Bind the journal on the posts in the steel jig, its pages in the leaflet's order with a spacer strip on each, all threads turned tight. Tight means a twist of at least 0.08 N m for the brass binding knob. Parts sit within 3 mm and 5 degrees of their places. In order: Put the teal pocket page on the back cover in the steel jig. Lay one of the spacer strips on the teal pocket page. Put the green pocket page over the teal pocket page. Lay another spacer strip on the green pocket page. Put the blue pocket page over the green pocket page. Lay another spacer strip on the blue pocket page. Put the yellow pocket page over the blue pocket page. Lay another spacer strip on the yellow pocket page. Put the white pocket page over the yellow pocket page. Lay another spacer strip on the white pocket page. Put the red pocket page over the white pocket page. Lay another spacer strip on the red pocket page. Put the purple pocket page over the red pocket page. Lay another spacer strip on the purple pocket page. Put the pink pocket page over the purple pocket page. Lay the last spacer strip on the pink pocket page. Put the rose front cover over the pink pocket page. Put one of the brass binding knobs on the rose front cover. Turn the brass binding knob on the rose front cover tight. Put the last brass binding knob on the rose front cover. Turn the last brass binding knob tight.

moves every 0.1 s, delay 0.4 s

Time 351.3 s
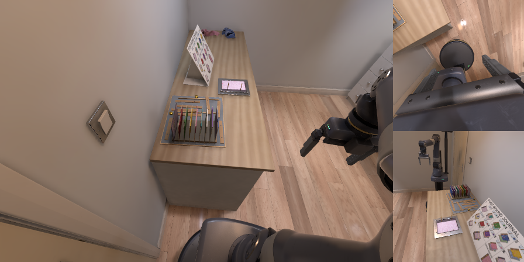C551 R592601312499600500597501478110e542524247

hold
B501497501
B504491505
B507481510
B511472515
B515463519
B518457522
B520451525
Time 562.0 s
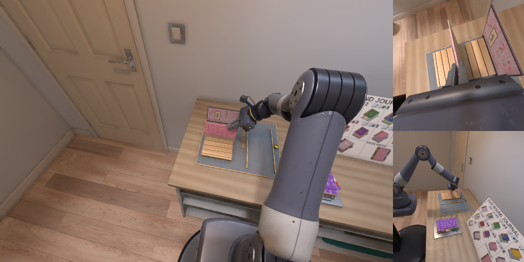C551 R541649382436576514521500598005e563548312

R512449495500501500500
R515450494499502501500
R518453491498503503500
R523471486496506507500
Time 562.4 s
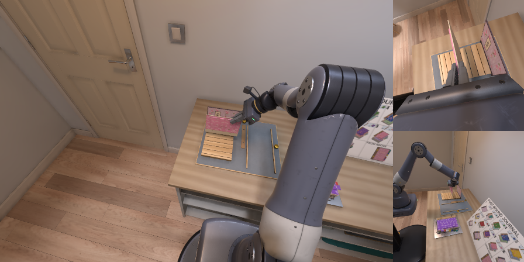C551 R543634382436576514520499598005e562542305

R528488481494509511500
R529500480492511512500
R529505480492512511500
R529507479492512512500
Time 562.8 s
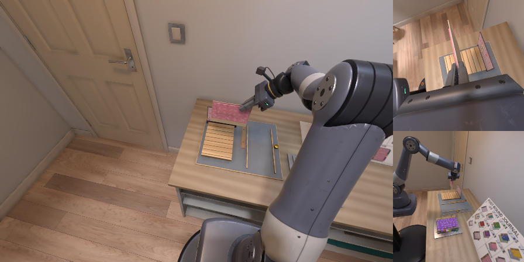C551 R550614379435574515525502597005e564537296

R528506479493511512500
R529506480493511512500
R528506480492511511500
R529507480492512511500
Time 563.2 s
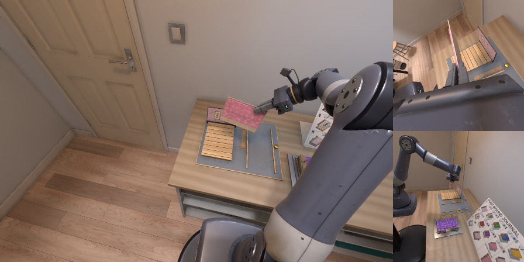C551 R562614371426565519537516591005e569537294

R528507480493512511500
R528507481493511512500
R529507481493511512500
R529507480492511512500
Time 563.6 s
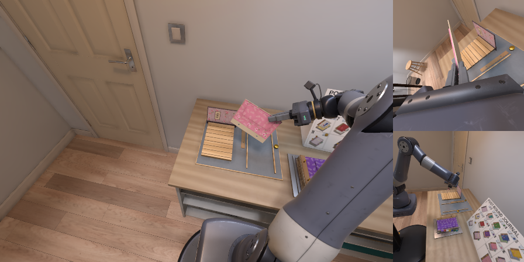C551 R576617362419552526549536579005e580539291

R529507480492511511500
R529508482493511511500
R529509481493512512500
R529510481493512511500
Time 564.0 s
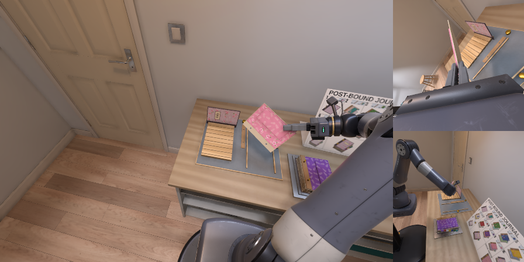C551 R587620355416542535554552567005e587542290

R529510481492511511500
R530512481492511512500
R530513481493512512500
R530514481493512511500
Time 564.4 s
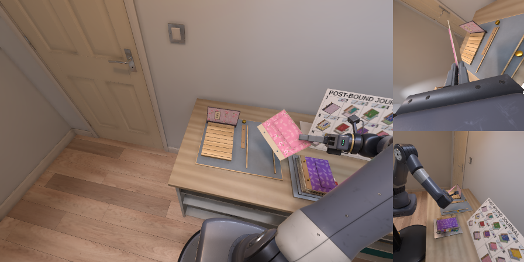C551 R602624345417530547553570548005e600548285

R530514481492512511500
R530516481492512512500
R530518482493511511500
R531519481493511511500
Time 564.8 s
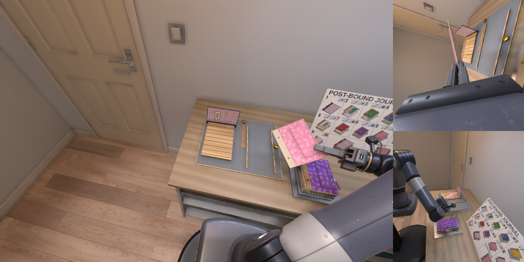C551 R615630337422522558546584530005e610555279

R530519481493512511500
R527517483493511511500
R523514486494509509500
R518511490496507506500
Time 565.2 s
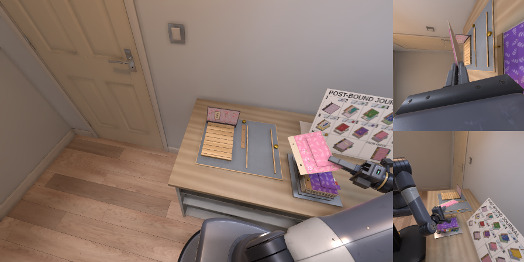C551 R629637329429516569534593513005e619564272

R511507493497505504500
R504503496
R501500499
hold
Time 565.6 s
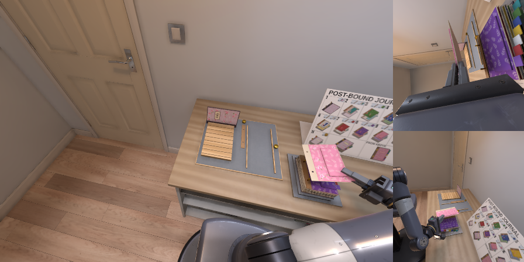C551 R641644322439513578520598499005e625571266

hold
hold
hold
R498499500
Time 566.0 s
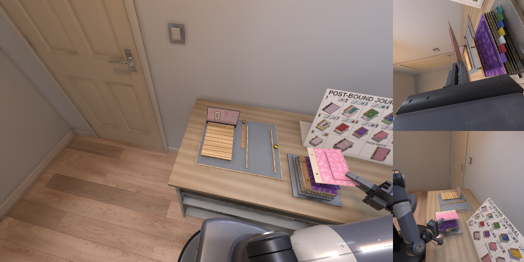C551 R643646321441513579517598496005e626572266

R497499501
R498500501
hold
hold
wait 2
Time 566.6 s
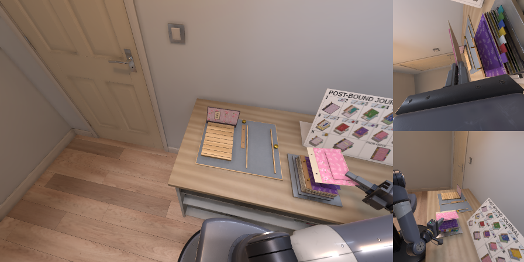C551 R643646321441513579518598497005e626572266

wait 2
R500509500501501501500
R500519500
R500522500501501501500
R500518500
R499514500
R499509500
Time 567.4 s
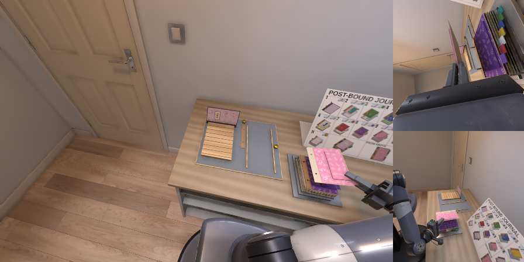C551 R643647321441513580517598497005e627573266

R499507500
R499506500
R499506500
R499505500
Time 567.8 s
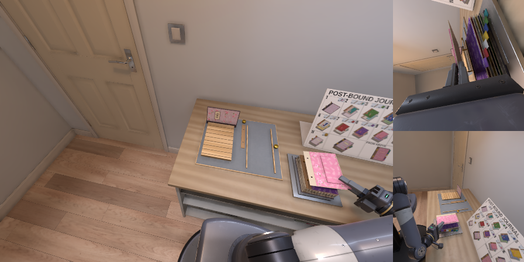C551 R643656321441511580516599498005e630580266

hold
hold
hold
R499504499
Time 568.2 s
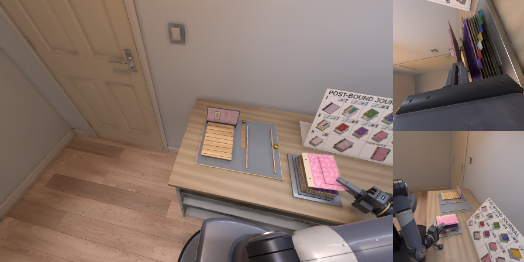C551 R643659321441511580516599498005e631583266

R499507499
R500505500
hold
hold
R499499500
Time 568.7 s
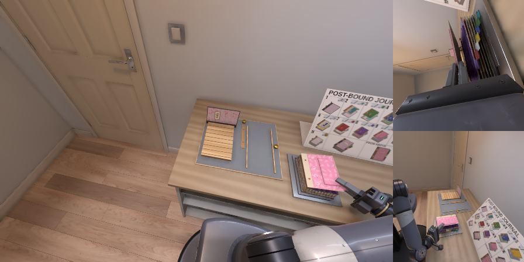C551 R643661321441512580516599497005e631584266

R499499500500500500511
hold
hold
hold
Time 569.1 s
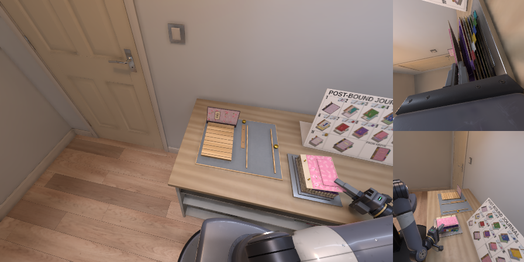C551 R643662321441511580516599498005e631585266

hold
hold
R510498497
R520497495
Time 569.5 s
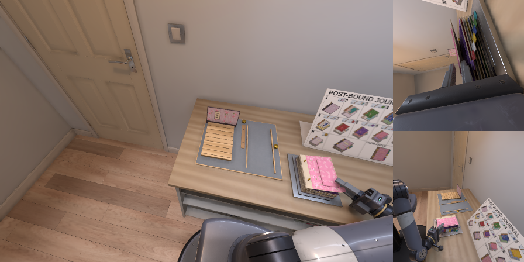C551 R643662321441511580516599498016e631585267

R524497494
R522496496499500499512
R510488502497498496500
R496480509494495492500
R482475516492493489500
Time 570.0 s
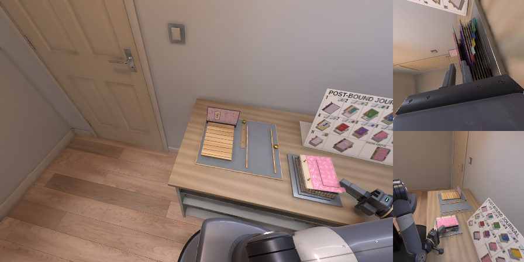C551 R649661320441511580516599498016e632587266

R473475520491492488500
R466480525490492488500
R462489528491492488500
R459496530491493488500
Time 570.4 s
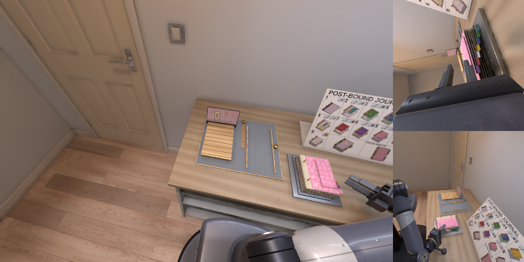C551 R652655322438521576524597492028e631584266

R460501529492494489500
R460503530492493490500
R460504531492493490500
R461504530493494490500
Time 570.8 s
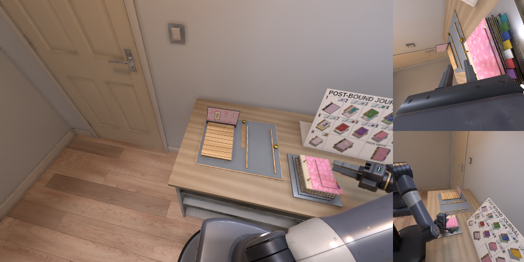C551 R634648335436546562545587482028e616561278

R460503530493494490500
R461503530492494490500
R461503530492494490500
R462503529493494491500
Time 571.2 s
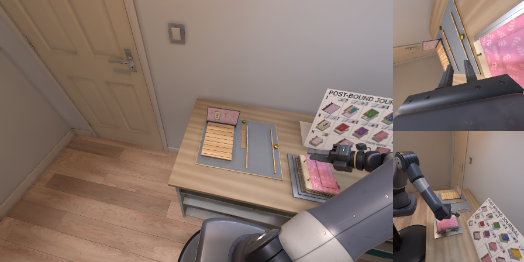C551 R617650348439562549560577478028e603553288

R461503530493493491500
R461503530493493490500
R461504530493494490500
R462506530493494490500
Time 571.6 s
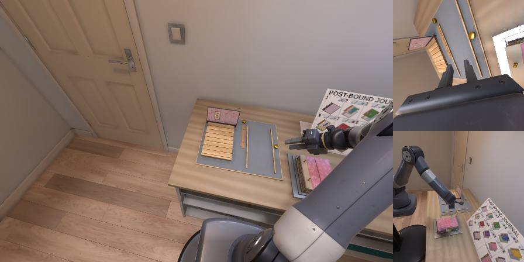C551 R602652360444574537571566475028e593549295

R463510529493494491500
R464517528494495492500
R468524525495496493500
R474528520496497494500
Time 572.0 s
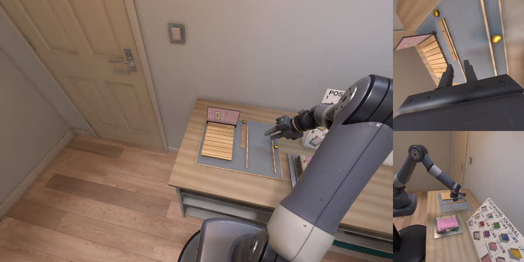C551 R583655375455587521584550477028e578548307

R480528516497497496500
R485523511498498497500
R490515507
R496506502
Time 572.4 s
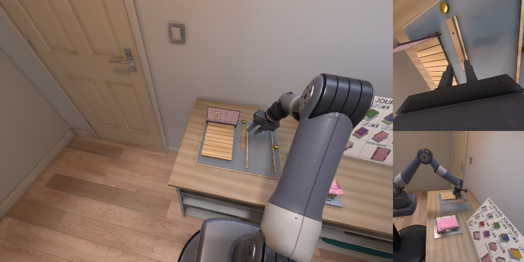C551 R570663385463592511590539479028e571554316

R500501500500500500500
hold
hold
hold
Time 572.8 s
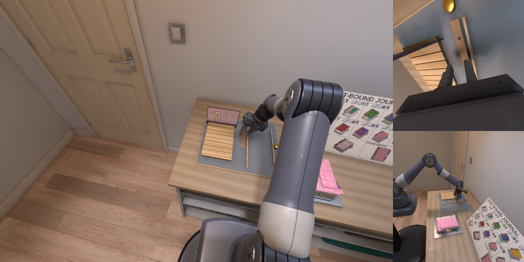C551 R564672390466594508592535480028e567561323

hold
R500499498
R501499497
hold
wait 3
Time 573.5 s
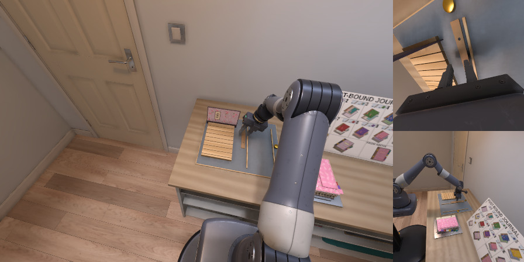C551 R564672390466594507592535480028e567561324

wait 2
R500506500
R500512501
R500511501
R500506500
R500504499
R500502499
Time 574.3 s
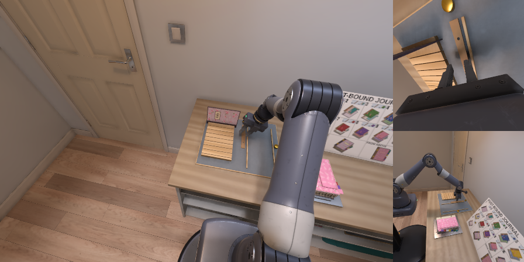C551 R564674390466594507592535480028e567563325

R498501500
R495500500
R493500501
R493501501
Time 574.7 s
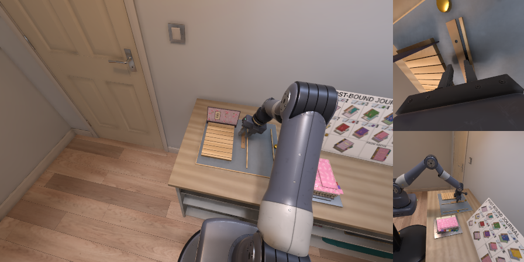C551 R564677390466594507592535480028e567564326

R494501500
R496501500
R497498499
R499495499500500499500
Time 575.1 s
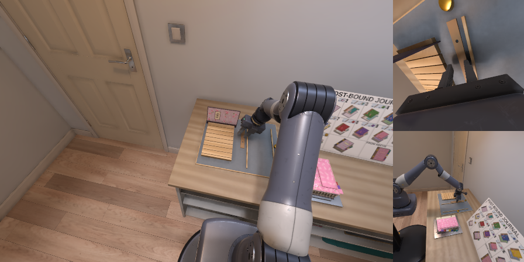C551 R562677391466594507592534480028e566564326

R501494497499500494500
R502496493498500488500
R502498492497500485500
R502498493497500485500
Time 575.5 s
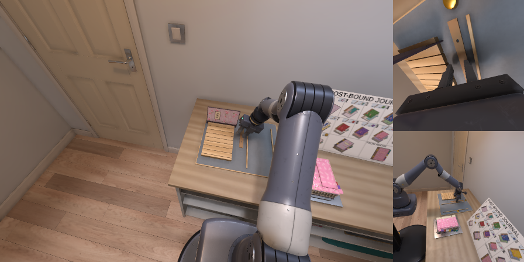C551 R561677391467594507592534480028e565564326

R503498493497500485500
R503497493497500486500
R502498495498500492500
R501499498
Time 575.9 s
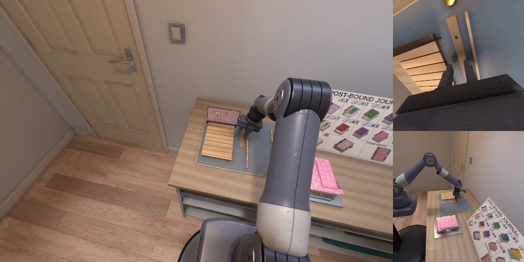C551 R561676388484599504596516479028e559560324

hold
hold
hold
hold
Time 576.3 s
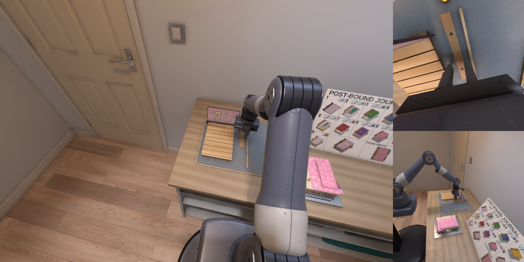C551 R562675386500600500598500479028e556559324

hold
R501505499500500499500
R502511499
R502511499
R501507499501500500500
R500504499
hold
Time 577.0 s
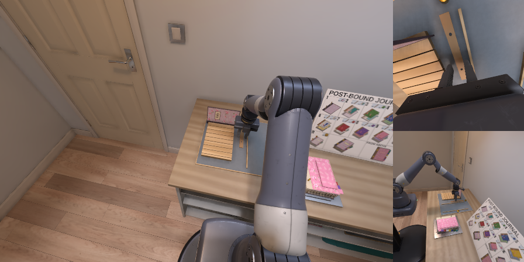C551 R563677386500600500598500479028e556560325

R501500499
R501500499500500500472
hold
hold
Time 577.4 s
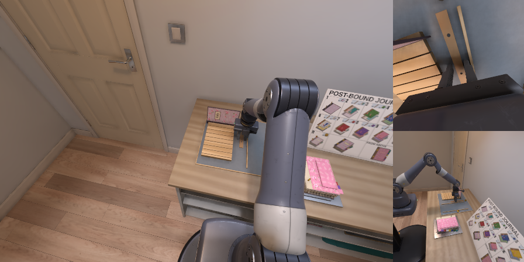C551 R563680386500600501598500479028e556562326

hold
hold
hold
R500486499
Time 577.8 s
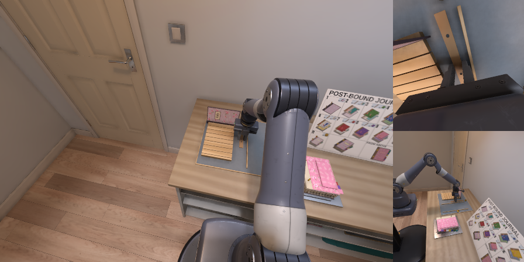C551 R563680386500600501598500479019e556562326

R502473497
R510466488
R520470478
R529477471
R534486465
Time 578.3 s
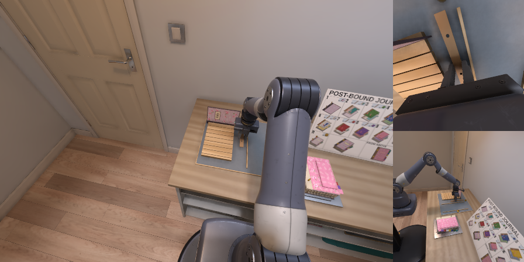C551 R563674386500600501598500479019e556558323

R537489462
R536490462
R536490462499501500500
R537490461
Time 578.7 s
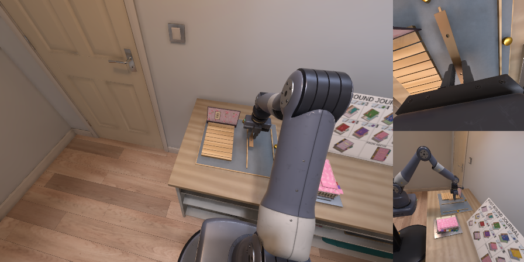C551 R575664374500600501598500479019e561548313

R537490462
R537490462
R537492462
R536495462
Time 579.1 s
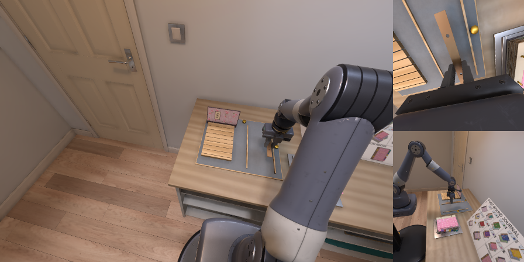C551 R589661360500600501598500478019e566543305

R532501467
R528506471
R521507478
R513506486
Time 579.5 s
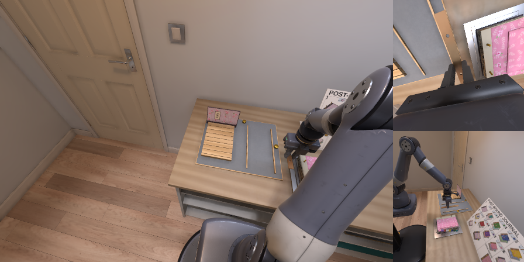C551 R605657344499600501598501478019e572538295

R506504493
hold
hold
hold
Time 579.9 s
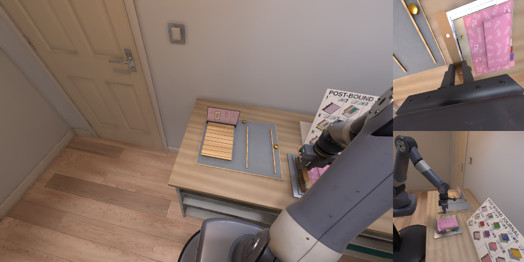C551 R616659333500600501598501478019e578538289

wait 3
R500500501
hold
hold
R499499499
